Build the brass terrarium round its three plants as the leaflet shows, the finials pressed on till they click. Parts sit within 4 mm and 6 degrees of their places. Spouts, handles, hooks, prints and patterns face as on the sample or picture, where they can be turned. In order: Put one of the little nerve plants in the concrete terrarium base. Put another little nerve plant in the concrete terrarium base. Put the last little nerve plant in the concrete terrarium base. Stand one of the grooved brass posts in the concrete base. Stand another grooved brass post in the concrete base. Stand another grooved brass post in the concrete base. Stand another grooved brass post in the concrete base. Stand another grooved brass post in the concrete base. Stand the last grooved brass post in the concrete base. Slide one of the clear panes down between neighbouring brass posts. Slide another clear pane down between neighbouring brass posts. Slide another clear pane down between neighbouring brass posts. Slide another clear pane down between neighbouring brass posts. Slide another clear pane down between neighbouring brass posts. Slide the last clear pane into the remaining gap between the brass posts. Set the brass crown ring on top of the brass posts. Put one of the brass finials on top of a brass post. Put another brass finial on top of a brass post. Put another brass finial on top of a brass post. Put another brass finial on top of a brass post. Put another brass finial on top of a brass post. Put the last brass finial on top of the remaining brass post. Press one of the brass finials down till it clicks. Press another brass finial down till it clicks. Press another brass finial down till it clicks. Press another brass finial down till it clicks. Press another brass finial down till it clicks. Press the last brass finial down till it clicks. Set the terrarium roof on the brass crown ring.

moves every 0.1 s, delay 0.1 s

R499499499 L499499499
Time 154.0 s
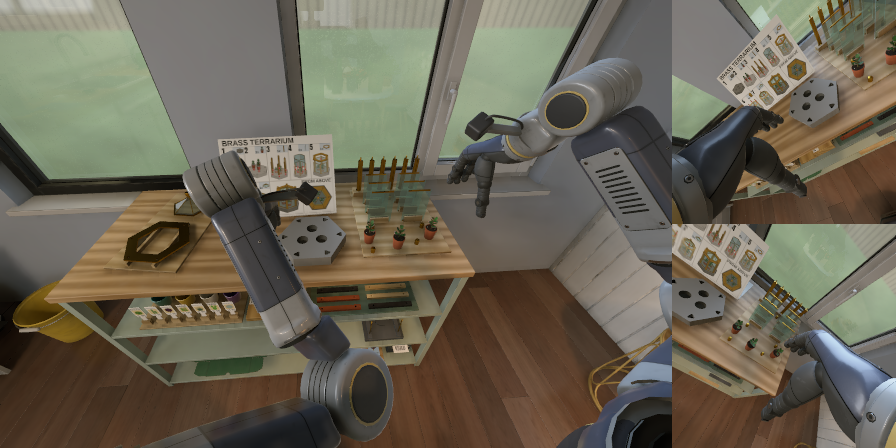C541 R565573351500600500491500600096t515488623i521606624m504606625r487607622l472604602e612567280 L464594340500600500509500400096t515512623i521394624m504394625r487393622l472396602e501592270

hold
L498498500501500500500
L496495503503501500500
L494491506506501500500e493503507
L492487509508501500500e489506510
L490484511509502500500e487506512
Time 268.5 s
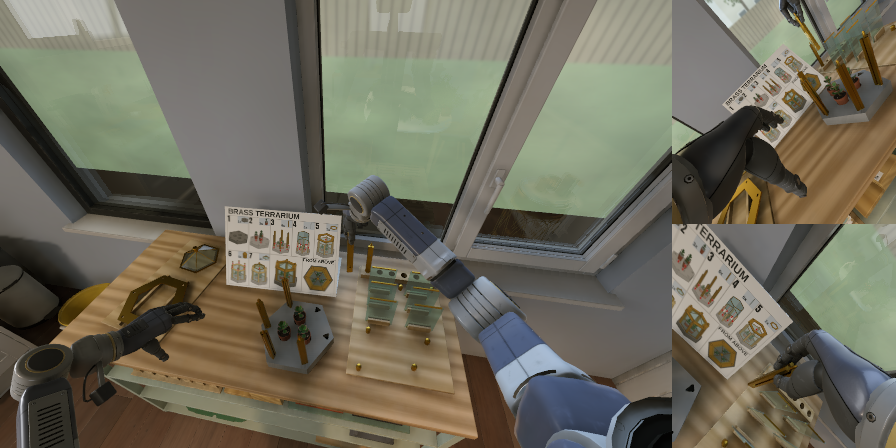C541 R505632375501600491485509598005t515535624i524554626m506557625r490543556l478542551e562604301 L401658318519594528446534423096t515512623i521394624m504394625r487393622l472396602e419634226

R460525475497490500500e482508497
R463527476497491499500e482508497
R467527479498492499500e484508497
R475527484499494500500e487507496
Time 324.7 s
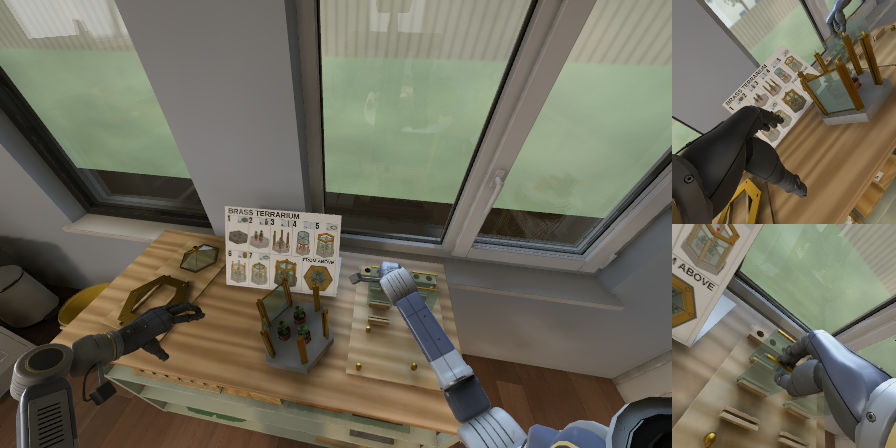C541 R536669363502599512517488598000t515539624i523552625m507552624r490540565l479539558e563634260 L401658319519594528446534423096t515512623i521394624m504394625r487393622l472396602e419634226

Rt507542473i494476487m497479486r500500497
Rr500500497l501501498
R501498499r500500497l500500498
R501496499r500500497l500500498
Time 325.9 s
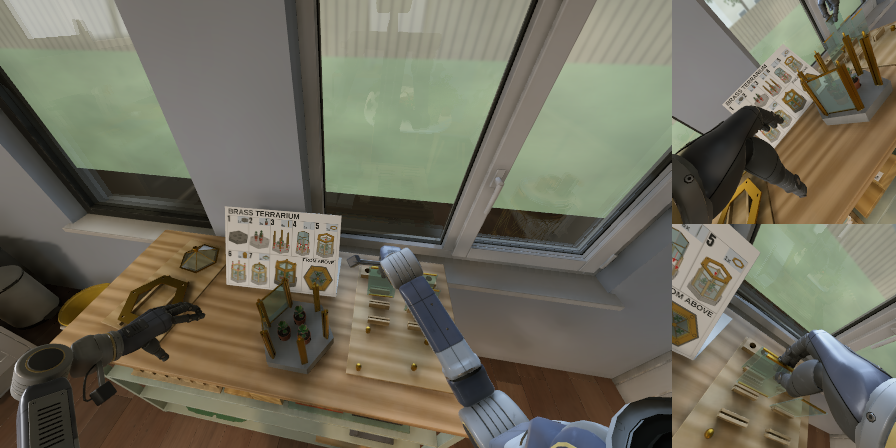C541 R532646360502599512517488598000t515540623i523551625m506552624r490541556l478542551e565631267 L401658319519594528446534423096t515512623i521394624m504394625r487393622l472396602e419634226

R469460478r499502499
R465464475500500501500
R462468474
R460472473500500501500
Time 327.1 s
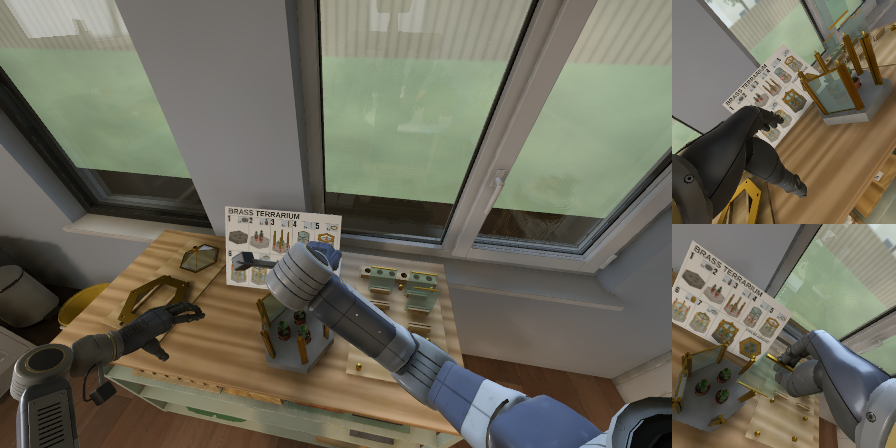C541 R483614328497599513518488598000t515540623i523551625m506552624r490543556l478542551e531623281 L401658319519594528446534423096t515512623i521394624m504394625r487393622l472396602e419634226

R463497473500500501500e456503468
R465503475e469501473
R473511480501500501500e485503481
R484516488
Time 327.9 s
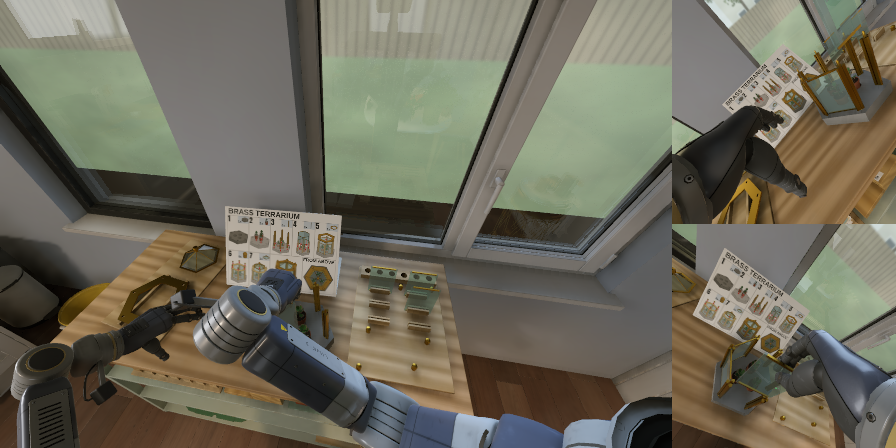C541 R466621317496599513518488598000t515540623i523551625m506552624r490543556l478542551e519626267 L401658319519594528446534423096t515512623i521394624m504394625r487393622l472396602e419634226

hold
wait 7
R502499499
Rt507541474
hold
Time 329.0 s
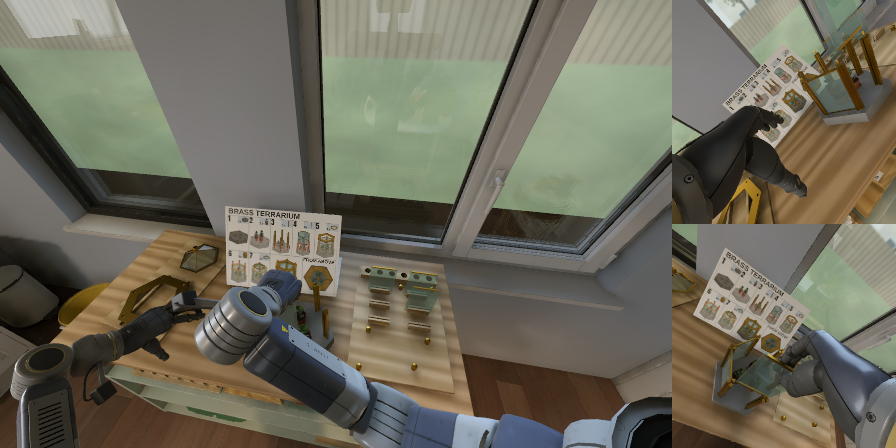C541 R467621317495599513518488598000t515540623i523551625m506552624r490543556l478542551e520626267 L401658319519594528446534423096t515512623i521394624m504394625r487393622l472396602e419634226

hold
R502501499500500501500
R502503500501500503500
R503504500501501503500
R503503499501501503500
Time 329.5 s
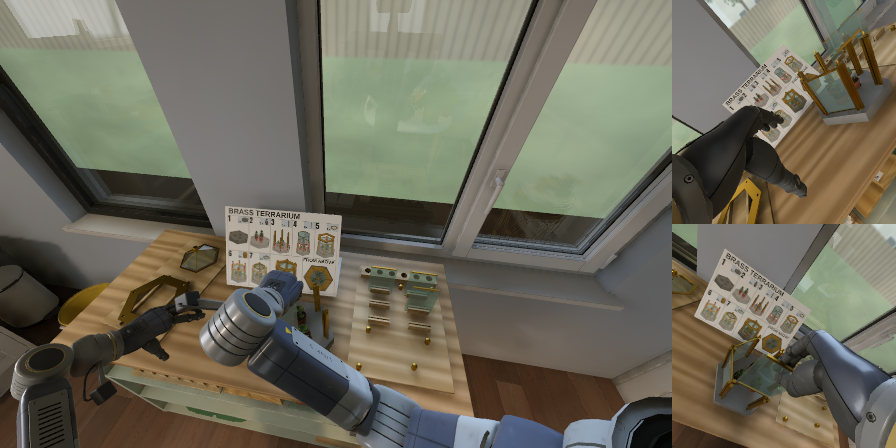C541 R467623318493599514519488597000t515540623i523551625m506552624r490543556l478542551e521628266 L401658319519594528446534423096t515512623i521394624m504394625r487393622l472396602e419634226

R502501499
hold
hold
hold
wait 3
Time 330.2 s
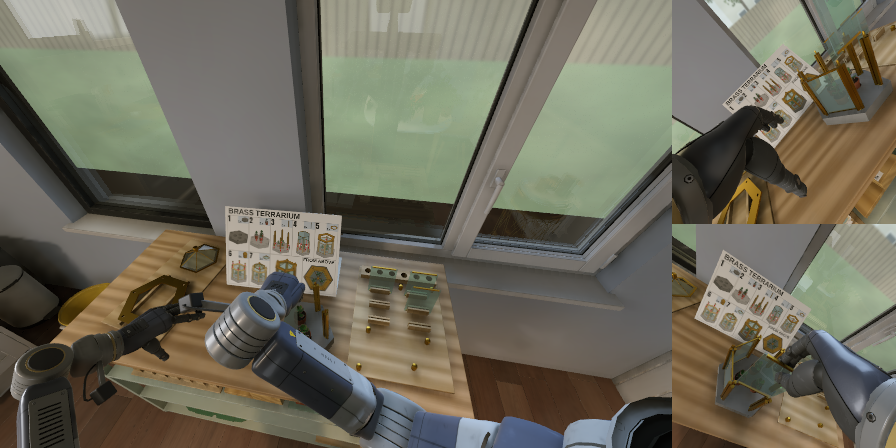C541 R467623318491599514519487597000t515540623i523551625m506552624r490543556l478542551e522628266 L401658319519594528446534423096t515512623i521394624m504394625r487393622l472396602e419634226

hold
R502500499
R502502499
R501503500
R501503500
R501504499
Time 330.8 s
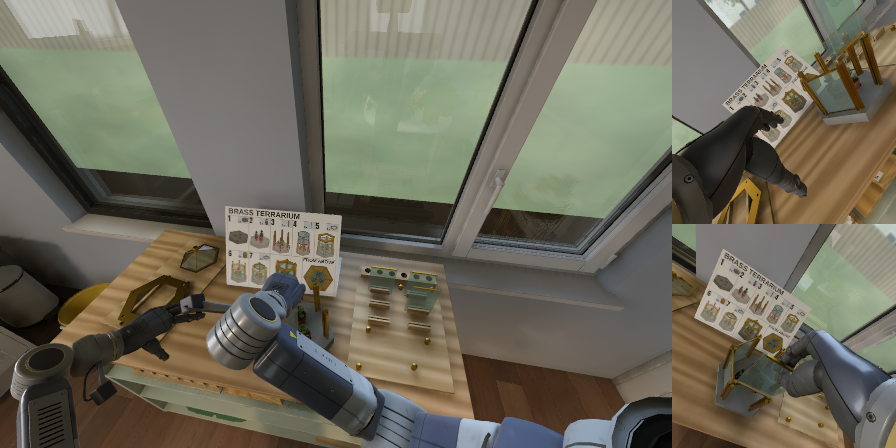C541 R467624318491599514519488597000t515540623i523551625m506552624r490543556l478542551e523628265 L401658319519594528446534423096t515512623i521394624m504394625r487393622l472396602e419634226

R501504499
R501504499
R502504498
R502504498
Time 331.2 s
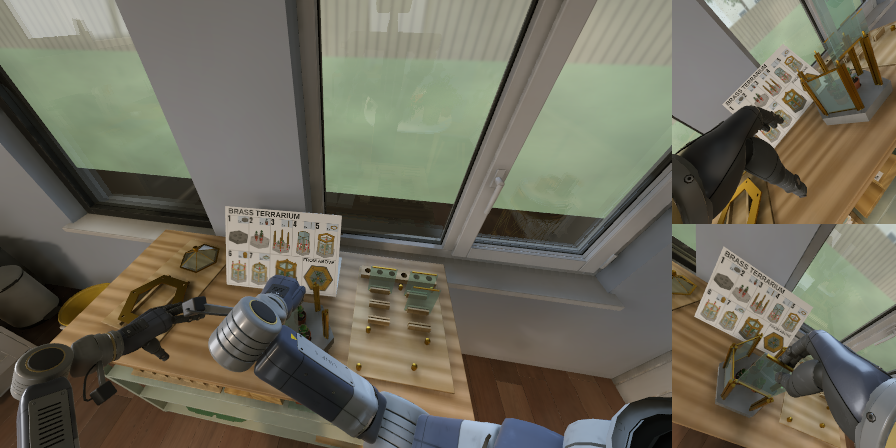C541 R467627318491599514519488597000t515540623i523551625m506552624r490543556l478542551e524629264 L401658319519594528446534423096t515512623i521394624m504394625r487393622l472396602e419634226

R502503499
R502502500
R502502500
R502503499
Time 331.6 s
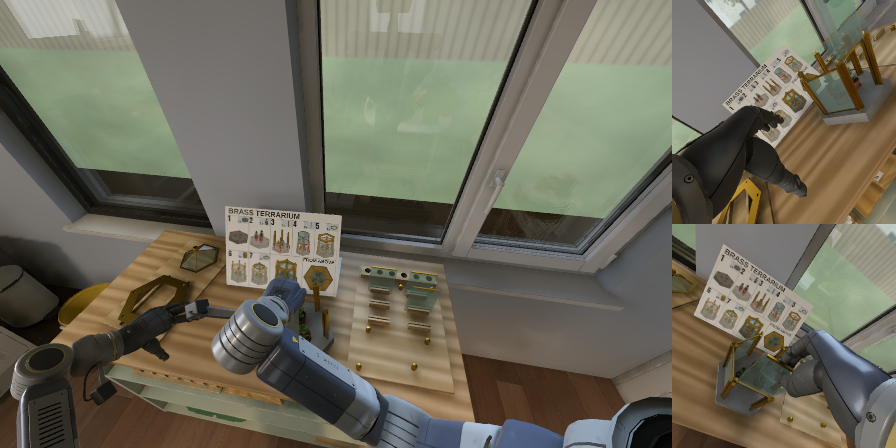C541 R467628318491599514519487597000t515540623i523551625m506552624r490543556l478542551e525630264 L401658319519594528446534423096t515512623i521394624m504394625r487393622l472396602e419634226

R502503499
R502503499
R501502499
R501501499
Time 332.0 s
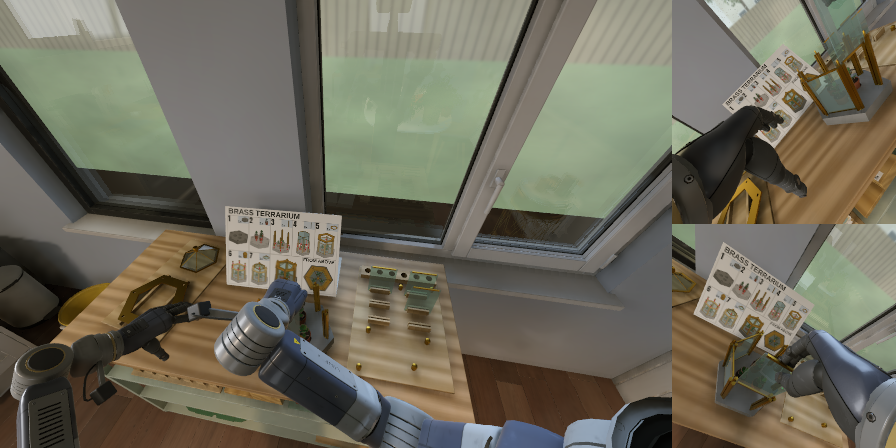C541 R468630318491599514519488597000t515540623i523551625m506552624r490543556l478542551e526630263 L401658319519594528446534423096t515512623i521394624m504394625r487393622l472396602e419634226

hold
hold
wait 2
R499504498500500499500
R498509498500500497500
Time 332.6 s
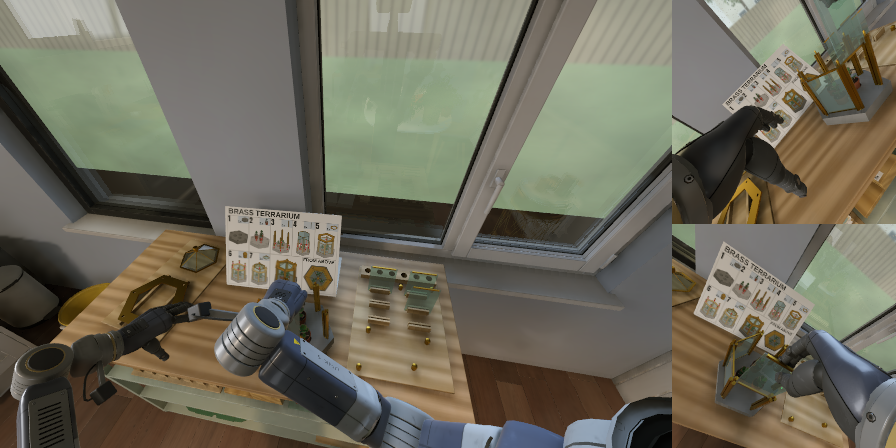C541 R467630318491599514519488597000t515540623i523551625m506552624r490543556l478542551e526630263 L401658319519594528446534423096t515512623i521394624m504394625r487393622l472396602e419634226

R496513499501500496500
R496515499501501496500
R496517498500501497500
R497520499500500498500
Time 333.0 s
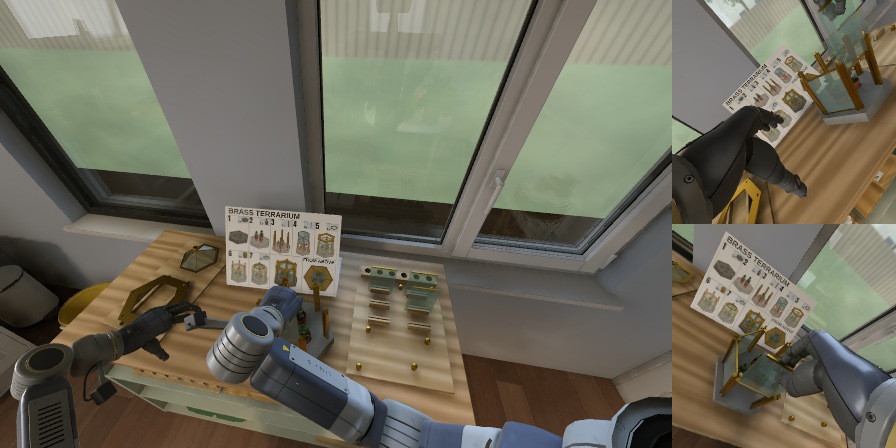C541 R466636318497599515519486597000t515540623i523551625m506552624r490543556l478542551e525631262 L401658319519594528446534423096t515512623i521394624m504394625r487393622l472396602e419634226

R499525499500500499500i493476486m498479486
R501529499t506540475
R502531499
R502530499
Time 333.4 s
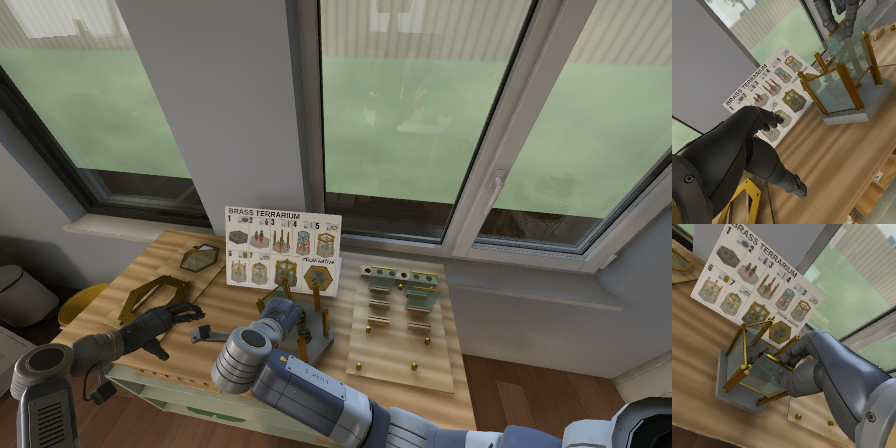C541 R465650318499599515519486597000t515540623i524551625m506552624r490543556l478542551e529633259 L401658319519594528446534423096t515512623i521394624m504394625r487393622l472396602e419634226

R501525499
R501518499
R501509499
hold
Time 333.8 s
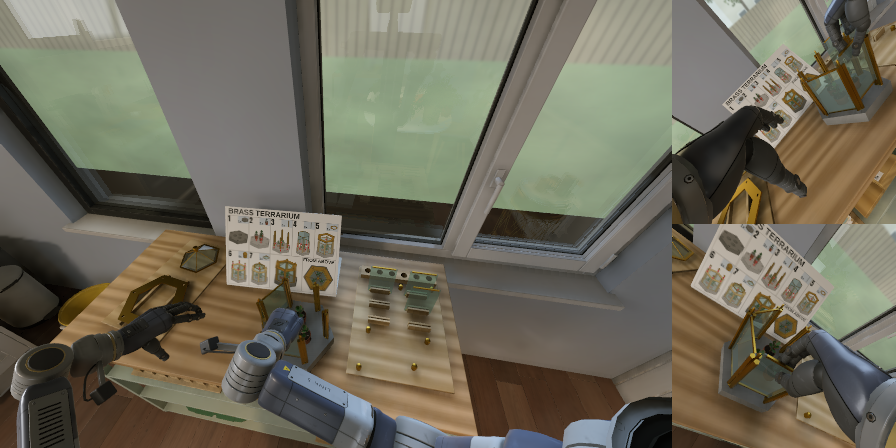C541 R465658318499599515519486597000t514540623i524551625m506552624r490543556l478542551e531634258 L401658319519594528446534423096t515512623i521394624m504394625r487393622l472396602e419634226

hold
hold
R501500499
R501501499
R501503499
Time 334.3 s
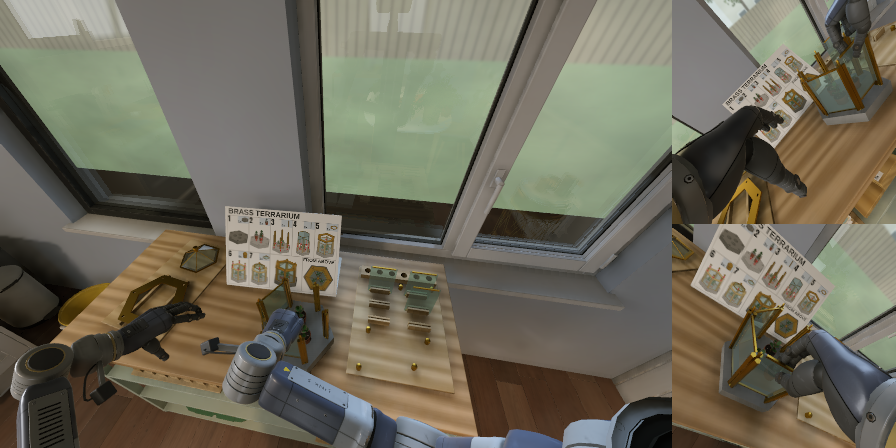C541 R465659318499599515519486597000t514540623i524551625m506552624r490543556l478542551e532634257 L401658319519594528446534423096t515512623i521394624m504394625r487393622l472396602e419634226

R501504499
R501504499
R501503499
R501504499
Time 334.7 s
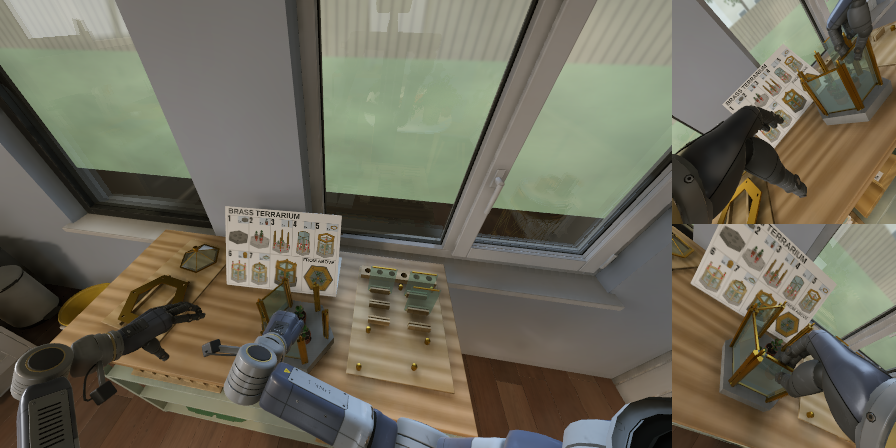C541 R465661318499599515519486597000t514540623i524551625m506552624r490543556l478542551e532634257 L401658319519594528446534423096t515512623i521394624m504394625r487393622l472396602e419634226

R501504499
R501504500
R501503500
R502502499
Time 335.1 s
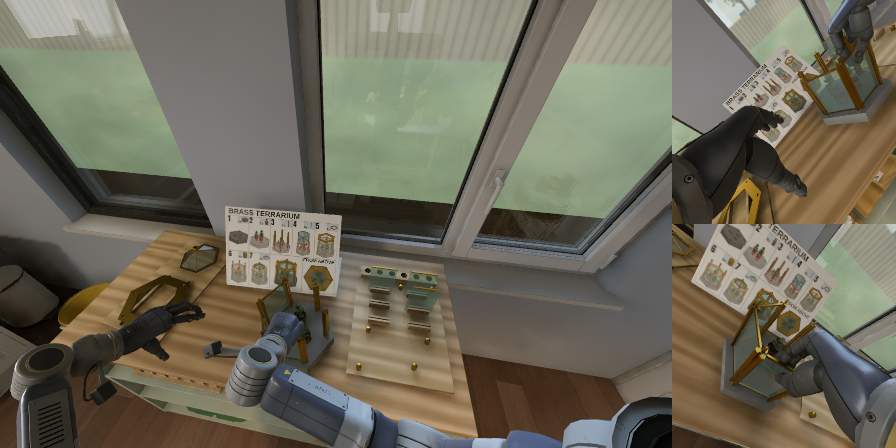C541 R465663318499599515519486597000t514540623i524551625m506552624r490543556l478542551e532634257 L401658319519594528446534423096t515512623i521394624m504394625r487393622l472396602e419634226

hold
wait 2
R501500499t503522490i496487494m499489494
Rt500499500i500499500m500499500
R501499499t500499500i500502500m501501500
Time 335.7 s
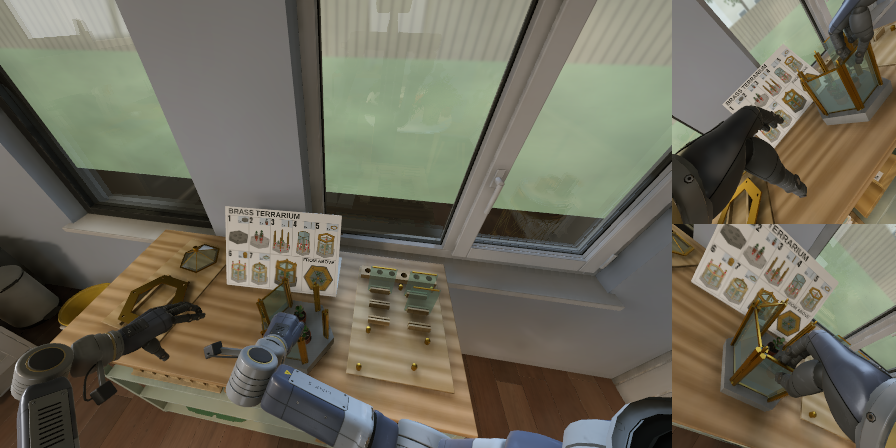C541 R465662318499599515519486597000t514538623i524551625m505552624r490543556l478542551e532634257 L401658319519594528446534423096t515512623i521394624m504394625r487393622l472396602e419634227

Rt500498500i500503500m501503500
R501498500t500498500i500504500m500504500
R501496500t500493500i500510500m500508500r500499502l500499501
R501491499500500500500t501490500i500512500m500511500r501497503l500500503
